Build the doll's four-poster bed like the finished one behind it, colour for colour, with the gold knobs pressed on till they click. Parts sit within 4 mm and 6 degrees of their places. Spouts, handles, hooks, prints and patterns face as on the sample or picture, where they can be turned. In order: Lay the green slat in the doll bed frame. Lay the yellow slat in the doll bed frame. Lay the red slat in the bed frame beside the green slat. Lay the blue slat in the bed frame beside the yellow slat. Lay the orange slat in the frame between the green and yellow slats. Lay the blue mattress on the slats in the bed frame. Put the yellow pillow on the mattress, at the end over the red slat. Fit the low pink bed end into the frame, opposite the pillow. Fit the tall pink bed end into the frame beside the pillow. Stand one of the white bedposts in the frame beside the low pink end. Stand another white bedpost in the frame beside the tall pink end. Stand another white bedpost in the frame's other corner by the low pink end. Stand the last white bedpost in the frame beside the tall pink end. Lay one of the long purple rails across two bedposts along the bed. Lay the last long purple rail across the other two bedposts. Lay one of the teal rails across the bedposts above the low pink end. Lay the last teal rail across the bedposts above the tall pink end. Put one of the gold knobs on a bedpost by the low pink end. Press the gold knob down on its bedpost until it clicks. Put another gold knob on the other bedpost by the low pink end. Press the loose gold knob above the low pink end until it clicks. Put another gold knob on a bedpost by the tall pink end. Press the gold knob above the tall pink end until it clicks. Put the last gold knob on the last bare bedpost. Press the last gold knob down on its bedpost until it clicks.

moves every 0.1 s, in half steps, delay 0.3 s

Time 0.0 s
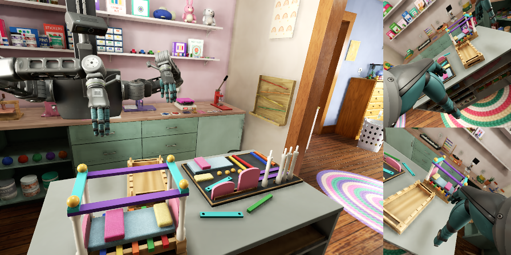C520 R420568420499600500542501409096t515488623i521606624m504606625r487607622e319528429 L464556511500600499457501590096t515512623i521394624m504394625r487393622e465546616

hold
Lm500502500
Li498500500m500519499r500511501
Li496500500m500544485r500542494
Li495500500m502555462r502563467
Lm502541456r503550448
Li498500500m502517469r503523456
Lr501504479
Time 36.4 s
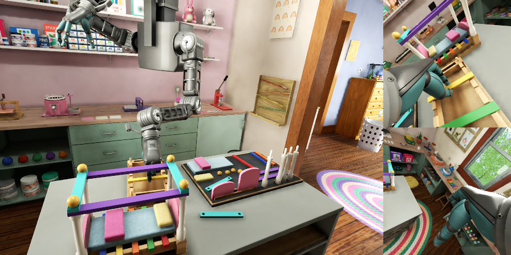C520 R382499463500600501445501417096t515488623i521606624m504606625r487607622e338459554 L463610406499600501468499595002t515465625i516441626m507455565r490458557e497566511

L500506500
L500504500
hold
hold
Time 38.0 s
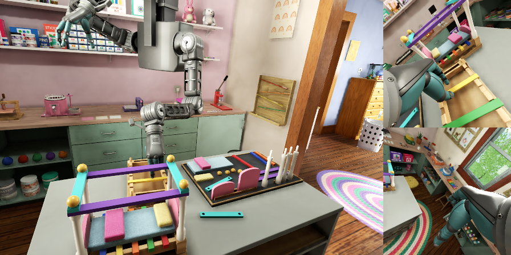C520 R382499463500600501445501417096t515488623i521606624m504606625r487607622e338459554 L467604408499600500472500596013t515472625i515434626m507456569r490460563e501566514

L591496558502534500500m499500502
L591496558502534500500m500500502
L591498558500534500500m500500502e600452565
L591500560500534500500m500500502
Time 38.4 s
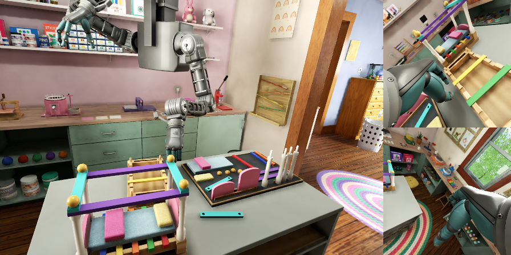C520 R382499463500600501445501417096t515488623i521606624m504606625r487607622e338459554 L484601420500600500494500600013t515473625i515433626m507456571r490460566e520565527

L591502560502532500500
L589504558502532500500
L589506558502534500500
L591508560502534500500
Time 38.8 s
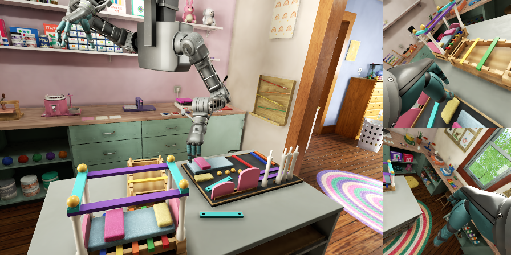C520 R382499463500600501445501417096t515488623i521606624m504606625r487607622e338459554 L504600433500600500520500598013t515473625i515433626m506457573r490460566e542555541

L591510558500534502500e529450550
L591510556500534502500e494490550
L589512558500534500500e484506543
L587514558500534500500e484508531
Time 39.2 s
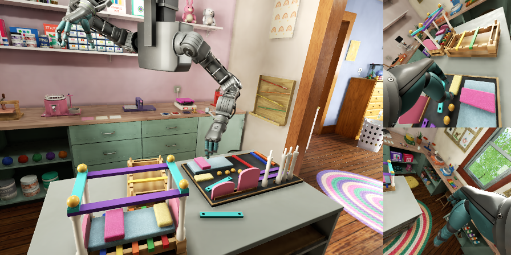C520 R382499463500600501445501417096t515488623i521606624m504606625r487607622e338459554 L524601446501600500544500590013t515473625i515433626m506457574r490460566e556540553

L589516558500534500500e487506520
L587518558502534500500e498496508
L584522555502532499500
L579524549500530498500
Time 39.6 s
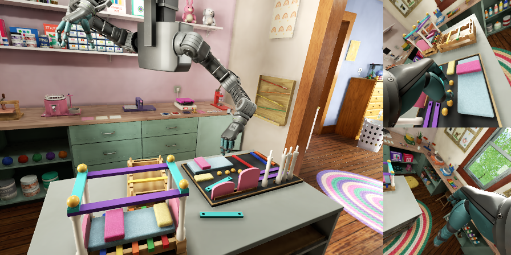C520 R382499463500600501445501417096t515488623i521606624m504606625r487607622e338459554 L544604458500600499565500576013t515473625i515433626m506457574r490460566e554539562

L561530539500522500500
L543534527500516500500
L522532513
L505526503
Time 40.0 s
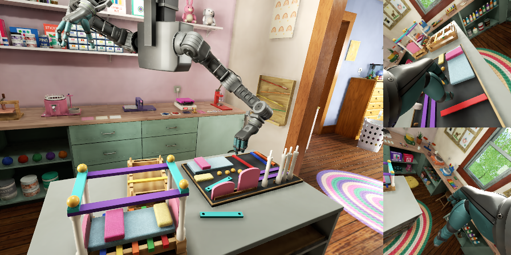C520 R383499463500600501445501417096t515488623i521606624m504606625r487607622e338459554 L562608471500600500581500559013t515473625i515433626m506457574r490460566e555537563

L500516500500500498500
hold
L500502498
hold
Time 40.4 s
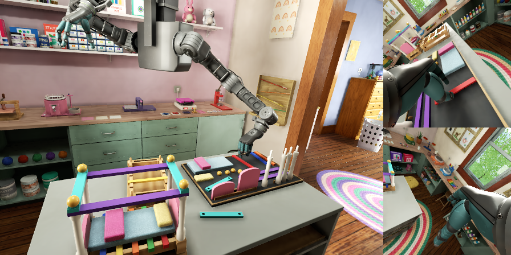C520 R382499463500600501445501417096t515488623i521606624m504606625r487607622e338459554 L568615474500600500585500553013t515473625i515433626m506457574r490460566e555538560

hold
hold
L498508500
L498518500
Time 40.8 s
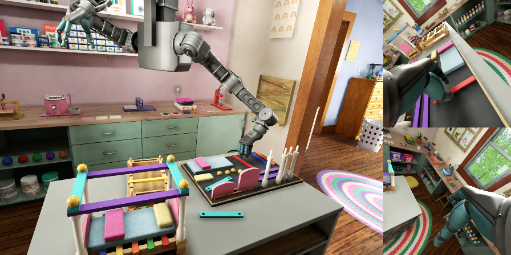C520 R382499463500600501445501417096t515488623i521606624m504606625r487607622e338459554 L568616474501600500585500553013t515473625i515433626m506457574r490460566e555539560

L498522500
L500522500
L500520500
L500520500
L500512500
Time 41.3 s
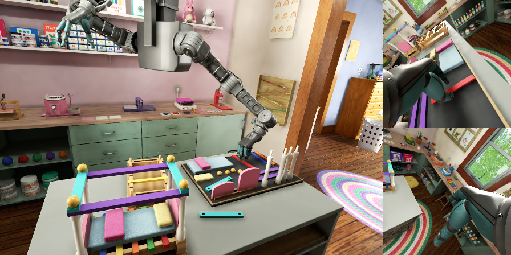C520 R382499463500600501445501417096t515488623i521606624m504606625r487607622e338459554 L568619474501600500585500553013t515473625i515433626m506457574r490460566e554540559

hold
hold
hold
Lt500494500i500506500
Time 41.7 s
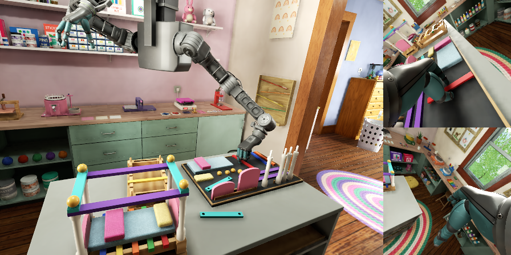C520 R382499463500600501445501417096t515488623i521606624m504606625r487607622e338459554 L568623474500600500585500553013t515473625i515433626m506457574r490460566e554541557

hold
Li500507500
Lt500495500i501507500
Lt500495500i501508500
Lt500495500i501509499
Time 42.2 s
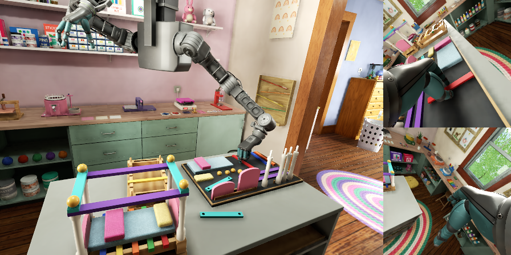C520 R382499463500600501445501417096t515488623i521606624m504606625r487607622e338459554 L568623474501600500585500553006t515468625i515437626m506457574r490460566e554541558

Lt500496498i501507497
Lt501492497i502510496m500500497r500500497
hold
Li501508497m500500497r500500497
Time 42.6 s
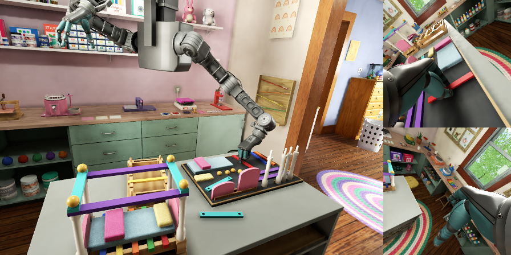C520 R382499463500600501445501417096t515488623i521606624m504606625r487607622e338459554 L568623474500600500585500553002t515466625i515441627m506457574r490460566e554541558

Lt501492498m500500497r500500497
hold
Lm500500497r500500497
L500498500
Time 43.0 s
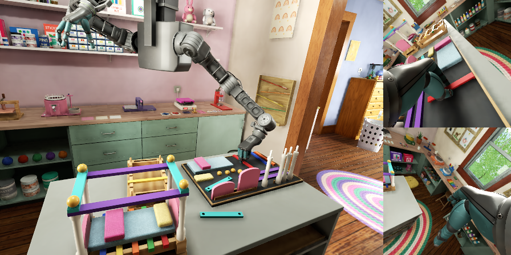C520 R382499463500600501445501417096t515488623i521606624m504606625r487607622e338459554 L568623474501600500585500553002t515466625i516442626m506456571r490460563e554541558

L500484500i501508498m500500497r500499498
L496468499
L483460494500496500500
L466460488500490500500m500499498r500499499
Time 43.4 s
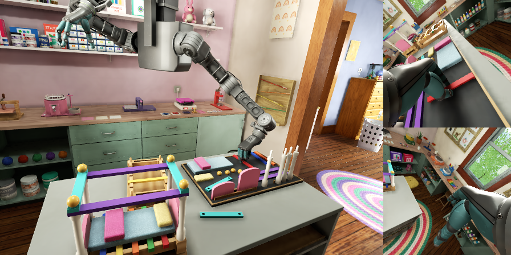C520 R382499463500600501445501417096t515488623i521606624m504606625r487607622e338459554 L568622474501600500585500553002t515466625i516442626m506456568r490460560e554541558

L443464478500480500500
L424468472500474502500
L411472469500470502500
L405476465500468500500
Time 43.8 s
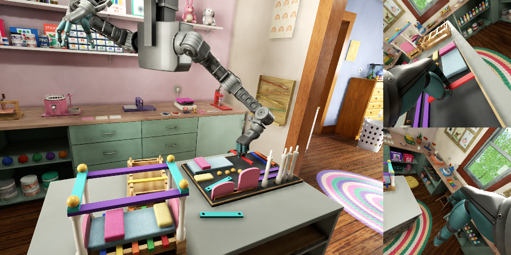C520 R382499463500600501445501417096t515488623i521606624m504606625r487607622e338459554 L563614472501600500582499558003t515466625i516442626m506455565r490458558e554539562

L403478465500468500500
L402478464500468502500
L402480464500468502500
L402482463500468500500
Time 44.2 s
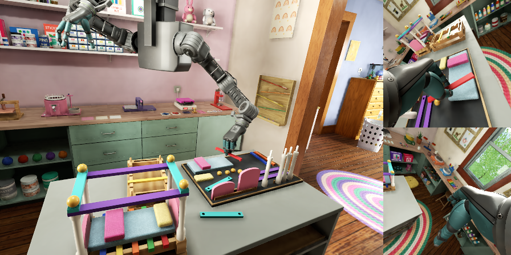C520 R382499463500600501445501417096t515488623i521606624m504606625r487607622e338459554 L543608465501600500567499575003t515466625i516442626m506455565r490458558e550541567

L404484463500466500500
L404486463500466500500
L403488465500466500500e454546471
L402490463500466500500e466536459
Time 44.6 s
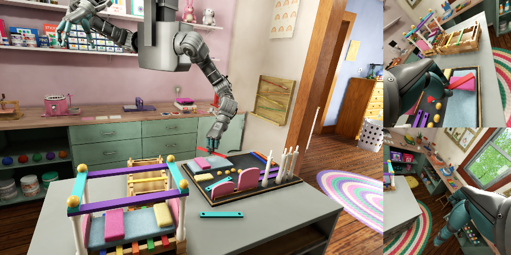C520 R382499463500600501445501417096t515488623i521606624m504606625r487607622e338459554 L522604457500600500547500588003t515466625i516442626m506455565r490458558e544547566

L404492463500466500500e464534452
L404494463500466500500e459534445
L404496463500466500500e443538444
L404498463498466500500e441534437
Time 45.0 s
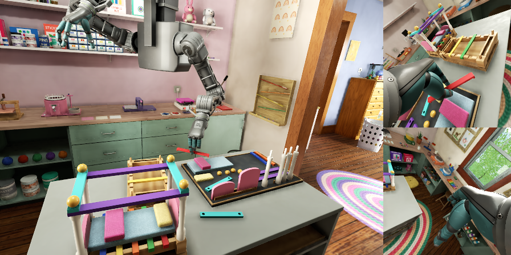C520 R383499463500600501445501417096t515488623i521606624m504606625r487607622e338459554 L501601449500600501523499597003t515466625i516442626m506455565r490458558e534557560

L402500464500468500500e447528428
L406500463500468500500e439522426
L408504464500468500500e437516428
L413510469500472500500e442510433
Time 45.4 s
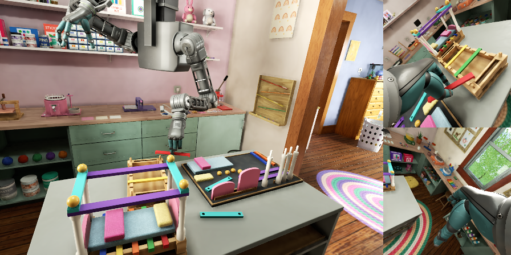C520 R382499463500600501445501417096t515488623i521606624m504606625r487607622e338459554 L479601441500600500498500600003t515466625i516442626m506455565r490458558e523565547

L434518476500478500500e459504445
L455524483500484500500e477498460
L477526493500492500500e491498479
L494524499t502492498i501507498e499500496
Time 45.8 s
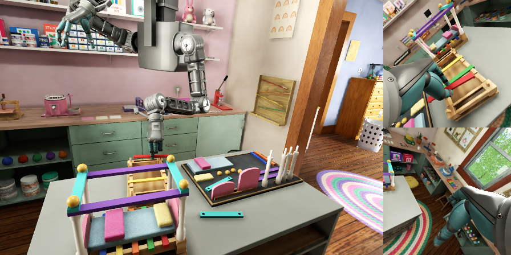C520 R382499463500600501445501417096t515488623i521606624m504606625r487607622e338459554 L459602433500600501476499597003t515466625i516442626m506455565r490458558e510569531

L502516500e502500500
hold
hold
L500500500
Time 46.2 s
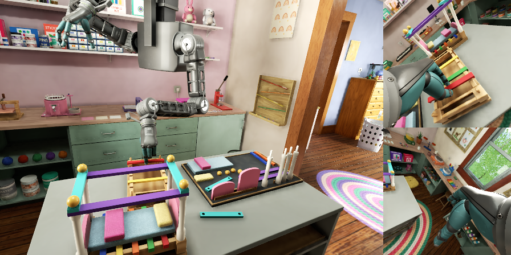C520 R382499463500600501445501417096t515488623i521606624m504606625r487607622e338459554 L455608432500600501471499596003t515466625i516442626m506455565r490458558e507569526

hold
L500500500500498500500
hold
hold
hold
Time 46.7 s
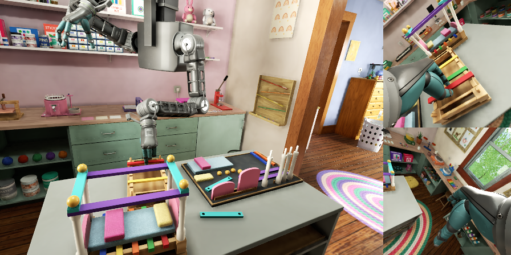C520 R382499463500600501445501417096t515488623i521606624m504606625r487607622e338459554 L455608432500600501471499596003t516466625i516442626m506455565r490458558e507568526

L500502500498502501500
L502504500498504501500
L504508501
L502508499
L500510500
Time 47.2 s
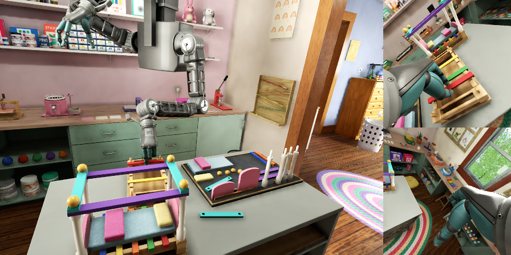C520 R382499463500600501445501417096t515488623i521606624m504606625r487607622e338459554 L455608432499600500471500596003t516466625i516442626m506455565r490458558e507569526

L500508500
L500510500
L500508500
L500506500
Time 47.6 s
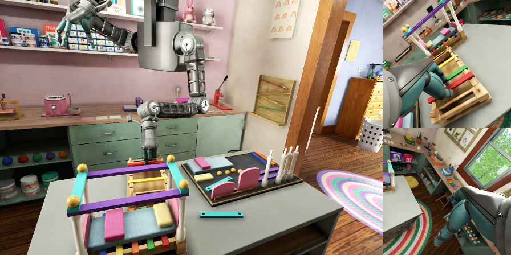C520 R382499463500600501445501417096t515488623i521606624m504606625r487607622e338459554 L455610432499600499472500596003t516466625i516442626m506455565r490458558e508568527

hold
hold
Lt500494498i501506498
L500498500t500498499i500502499
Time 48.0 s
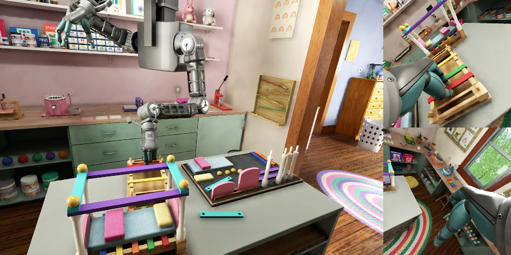C520 R382499463500600501445501417096t515488623i521606624m504606625r487607622e338459554 L455611432499600500472500596003t516466625i516441626m506455565r490458558e507569527

Lt500501500i500499500
L500496500t500503500i499497500
L500482500t500505500i499495500
L502468500t500502500i500497500m500500502r500501502
L517464506500494500500t500501500i500497500m500502504r500501504
L534466514500488500500m500501503r500501505
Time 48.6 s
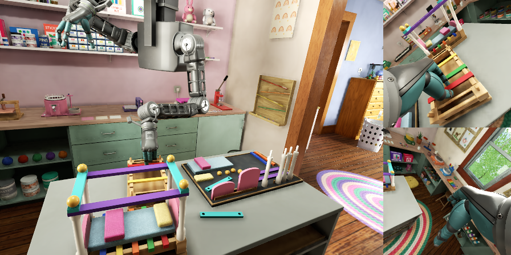C520 R382499463500600501445501417096t515488623i521606624m504606625r487607622e338459554 L455610432499600500472500596006t515469625i515439626m506455565r490458558e507569527

L558474524500480500500i500500499m500502504r500501505
L578480529500472500500m500501504
L593486534500468500500m500501504r500500503e533496545
L598490537500466498500e534494547
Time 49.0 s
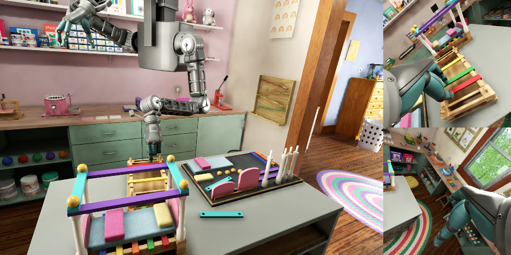C520 R382499463500600501445501417096t515488623i521606624m504606625r487607622e338459554 L461603434499600499466500594009t515470625i515436626m506456568r490459562e509568528

L599494540500464498500m500500502e529492550
L598496539502464500500m500499502e528490548
L598496537502466500500e540486540
L600496536500466498500e545482535
